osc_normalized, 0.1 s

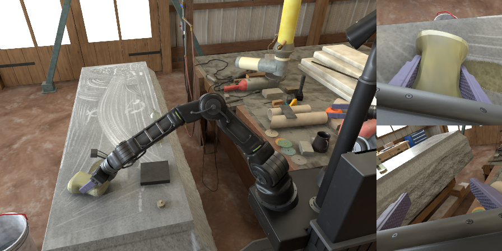R 351 -283 362, 68 70 -24, 70 -71 -10, 110. L 252 867 256, 28 66 -70, 91 -41 -2, 66. Camera -607 652 1052, 81 -18 -56, -23 -97 -1

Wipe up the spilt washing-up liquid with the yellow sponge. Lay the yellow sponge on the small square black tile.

[0.000, 0.000, 0.000, 0.000, 0.000, 0.000, -1.00, 0.102, -0.015, 0.004, 0.000, 0.000, 0.000, -0.18]
